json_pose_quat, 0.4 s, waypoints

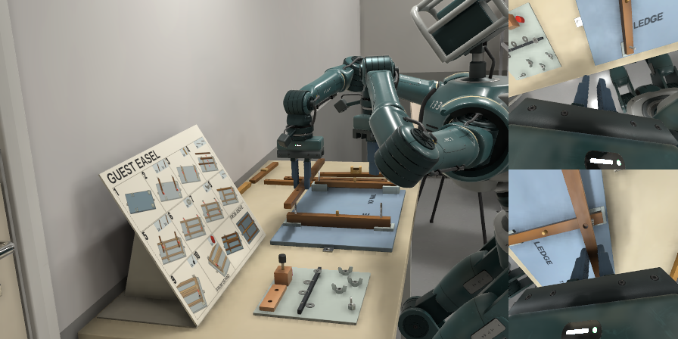R 446 87 885, 1 -1 -100, 100 -1 1, 17. L 239 248 975, 0 0 -100, -51 -86 0, 16. Base. Camera 111 1533 1323, 29 -92 -26, -96 -29 -6
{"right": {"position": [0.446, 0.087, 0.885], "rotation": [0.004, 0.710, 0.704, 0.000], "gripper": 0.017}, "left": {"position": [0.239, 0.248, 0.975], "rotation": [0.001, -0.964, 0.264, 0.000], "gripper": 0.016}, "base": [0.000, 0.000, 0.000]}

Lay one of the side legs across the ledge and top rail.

{"right": {"position": [0.452, 0.084, 0.879], "rotation": [0.004, 0.711, 0.703, 0.001], "gripper": 0.000}, "left": {"rotation": [-0.002, -0.964, 0.266, -0.001]}}
